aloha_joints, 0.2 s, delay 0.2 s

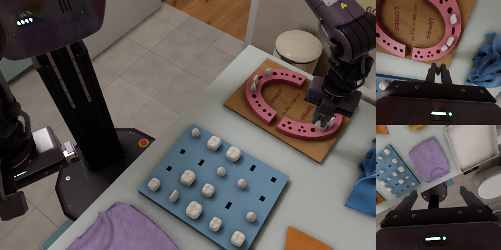R joints 134 22 -123 94 -74 39 155, 487 -133 332, 1 1 -100, 1 -100 -1, 110. L joints 98 59 -122 64 -70 15 38, 499 494 108, 0 0 -100, 85 53 0, 13. Torso joints 791. Base. Camera 788 -42 831, -50 27 -82, 49 87 -1
[1.716, 1.028, -2.130, 1.113, -1.219, 0.266, 0.669, 0.12, 2.332, 0.382, -2.142, 1.637, -1.295, 0.677, 2.708, 1.00, 0.791, 0.000, 0.000, 0.000]

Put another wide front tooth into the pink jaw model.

[1.662, 1.017, -2.162, 0.833, -1.215, 0.378, 0.453, 0.00, 2.332, 0.386, -2.144, 1.640, -1.295, 0.676, 2.707, 1.00, 0.791, 0.000, 0.000, 0.000]
